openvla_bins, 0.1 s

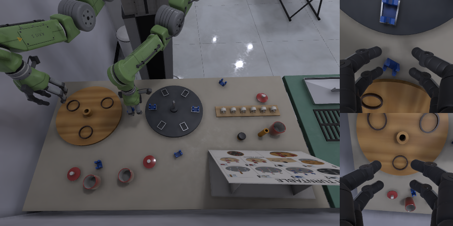R -446 -59 636, 3 43 90, 99 -15 4, 44, tips 18 -30 147, 18 30 146, -18 30 146, -18 -30 146. L -163 -30 802, 2 43 90, 10 90 -43, 45, tips 18 30 147, 18 -30 147, -18 -30 146, -18 30 147. Base. Camera 774, -3 -43 -90

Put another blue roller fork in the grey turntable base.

128 128 128 128 128 128 88 128 128 128 128 128 128 128 128 128 128 128 128 123 129 129 128 139 149 91 128 128 128 128 128 128 128 128 128 128 128 128 128 128 128
